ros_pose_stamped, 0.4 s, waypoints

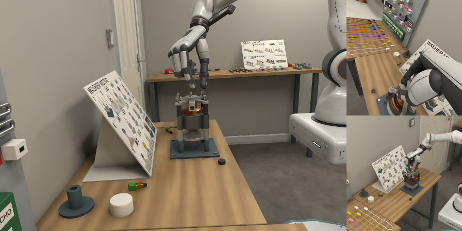R 531 21 1031, -16 22 -96, 77 63 1, 7, tips 21 46 177, 22 87 178, 9 62 106, -14 57 94, -31 56 84. Base. Camera 599 871 1165, 2 -96 -27, -100 0 -6
pose: {position: {x: 0.5312, y: 0.0212, z: 1.0306}, orientation: {x: -0.424, y: -0.895, z: -0.064, w: 0.121}}
gripper: {position: 0.0068}
thumb: {thumb_x: 0.0210, thumb_y: 0.0461, thumb_z: 0.1771}
index: {index_x: 0.0221, index_y: 0.0866, index_z: 0.1781}
middle: {middle_x: 0.0089, middle_y: 0.0618, middle_z: 0.1056}
ring: {ring_x: -0.0140, ring_y: 0.0569, ring_z: 0.0936}
little: {little_x: -0.0305, little_y: 0.0556, little_z: 0.0844}
base: {forward: 0.0000, left: 0.0000, turn_left: 0.000}

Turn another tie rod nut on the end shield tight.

pose: {position: {x: 0.5155, y: 0.0384, z: 1.0049}, orientation: {x: -0.383, y: -0.907, z: -0.068, w: 0.159}}
gripper: {position: 0.0069}
thumb: {thumb_x: 0.0211, thumb_y: 0.0462, thumb_z: 0.1771}
index: {index_x: 0.0219, index_y: 0.0865, index_z: 0.1781}
middle: {middle_x: 0.0089, middle_y: 0.0621, middle_z: 0.1054}
little: {little_x: -0.0301, little_y: 0.0556, little_z: 0.0842}
